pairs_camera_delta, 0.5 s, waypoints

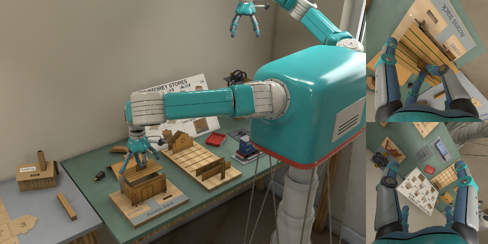R 265 -389 1547, 3 88 47, -75 33 -57, 126, tips 0 -73 123, 72 0 123, 0 72 123, -72 0 123. L -160 162 1361, 3 88 47, 58 37 -73, 0, tips 0 5 122, 76 0 122, 0 -6 123, -83 0 119. Base. Camera 931, -2 -88 -47

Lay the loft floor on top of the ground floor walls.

R: position x=+1 y=+0 z=-1 rotation rx=+0.0 ry=+0.0 rz=+0.0 middle middle_x=+0 middle_y=+0 middle_z=+0 ring ring_x=+0 ring_y=+0 ring_z=+0 | L: position x=+1 y=+2 z=-1 rotation rx=+1.5 ry=-0.7 rz=+1.2 grip=+1 thumb thumb_x=+0 thumb_y=-8 thumb_z=-5 index index_x=+0 index_y=+0 index_z=+0 middle middle_x=+0 middle_y=+12 middle_z=-7 ring ring_x=-2 ring_y=+0 ring_z=-1 | base forward=+0 left=+0 turn_left=+0.0
